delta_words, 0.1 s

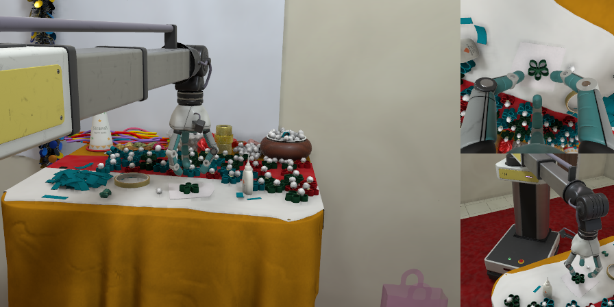R -88 313 1078, 0 100 0, -98 0 21, 50, tips 0 -33 147, 28 17 146, -28 16 146. Camera 1142, 1 25 97, 100 -2 0

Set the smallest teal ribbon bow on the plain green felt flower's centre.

R left 13 near 4 cw 2 close 7t500505500i497498500m504498500
